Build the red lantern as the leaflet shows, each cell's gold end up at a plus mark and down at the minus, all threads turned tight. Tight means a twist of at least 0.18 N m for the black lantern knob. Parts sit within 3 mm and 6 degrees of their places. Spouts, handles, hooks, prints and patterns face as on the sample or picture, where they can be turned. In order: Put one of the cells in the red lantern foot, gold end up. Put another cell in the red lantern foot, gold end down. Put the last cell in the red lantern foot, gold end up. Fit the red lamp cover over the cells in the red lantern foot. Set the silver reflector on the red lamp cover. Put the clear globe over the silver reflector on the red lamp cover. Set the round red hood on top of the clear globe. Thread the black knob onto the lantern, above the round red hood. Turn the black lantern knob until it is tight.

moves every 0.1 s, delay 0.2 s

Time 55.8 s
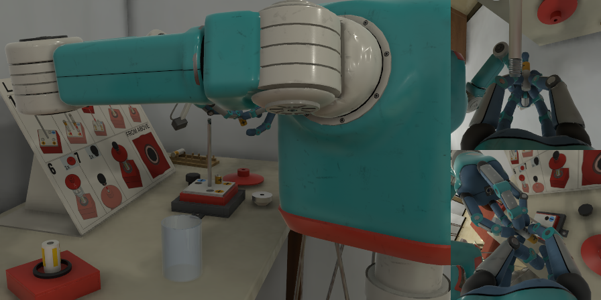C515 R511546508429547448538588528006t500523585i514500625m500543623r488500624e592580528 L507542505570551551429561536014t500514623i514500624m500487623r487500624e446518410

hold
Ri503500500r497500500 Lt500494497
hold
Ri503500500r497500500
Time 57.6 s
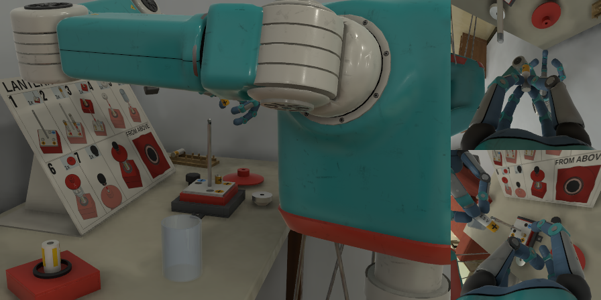C515 R499545522431564465541574554006t500523585i520500623m500543623r480500623e582567540 L495527503566568531429544554011t500513623i512500623m500488622r488500623e449503417

R469515538526498495500 L483513503497525517500i489502494m501507496r508502496
R477517543526498493500 L485532503496524515500t500492496i488502494m501508496r508502496
R486518547524498493500 L487543502497521512500t500493496i489502494m501507496r507502496
R494519548523497492500 L489547501497518509500t500492496i488502494m501508496r509502496
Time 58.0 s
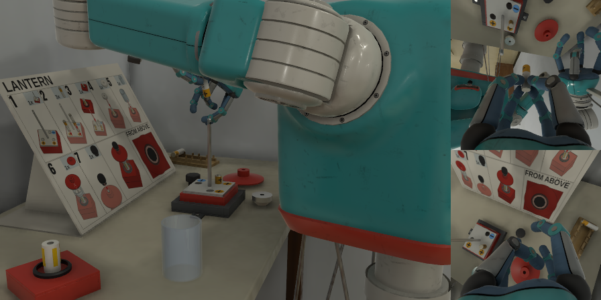C515 R486552539438578491544544578006t500523585i520500623m500543623r480500623e576556547 L488531504554584506443531576011t500513623i512500623m500488622r488500622e458498430

R498520548522497492500 L490548501497516508500i487502493m501509496r509502495
R498520548521497492500 L492548501497516508500i487502493m501509496r509502496
R492521546517495492500 L498546496498513507500t500491496i487502493m501509496r509502496
R486521543512494491500 L505543491499510505500i487502493m501508496r509502496
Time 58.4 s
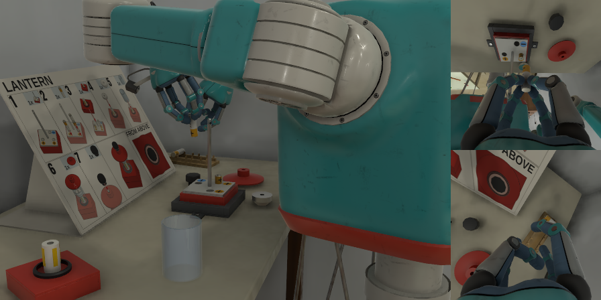C515 R483561560447584515544512589006t500523585i520500623m500543623r480500623e576550551 L483552505543590490460529587011t500513623i512500623m500488622r488500622e464506438

R483516534503497490500 L510532488500506503500i487502493m501508496r509502496
R485509524497502490500 L512520489i487502493m501509496r509502495
R492503512496503493500 L508508493i487502493m501509496r509502495
L503501496t500491495i487502493m501508496r509502495
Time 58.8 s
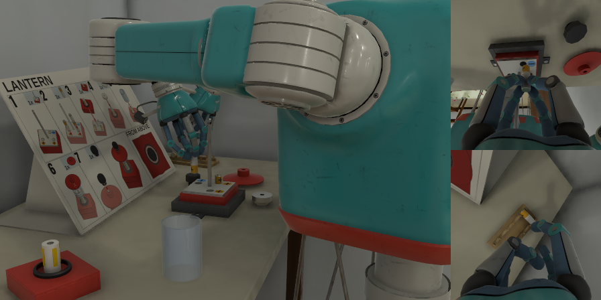C515 R477569576459589519540500591006t500523585i520500623m500543623r480500623e567541551 L486567501537592485468528590011t500512623i512500623m500488622r488500622e463513437

L501499499t500493496i489502494m501506497r506502497
Li489502494m501506497r506502497
Li489502494m501506497r506502497
L502501498500500502500i489502494m501506497r507502497
